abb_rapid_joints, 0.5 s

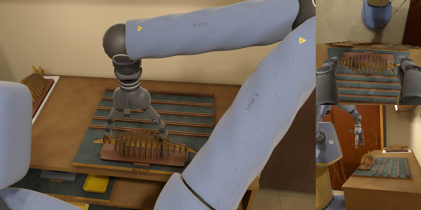R joints 136 35 -108 134 -71 33 99, 512 -112 221, -1 -1 -100, 1 100 -1, 152, tips 0 -92 176, 15 91 178, -15 90 178. Torso joints 585. Base. Camera -147 -307 905, 75 14 -65, 15 -99 -4
MoveAbsJ [136.0,34.7,-108.3,134.1,-70.5,33.3,99.4], vmax, fine, tool0;
g_MoveTo 152.3;
Set_thumb [0.0,-92.3,176.2];
Set_index [15.2,90.7,177.8];
Set_middle [-15.2,90.1,178.0];
Set_torso [585.0];
Set_base [0.0,0.0,0.0];

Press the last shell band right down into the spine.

Stop;
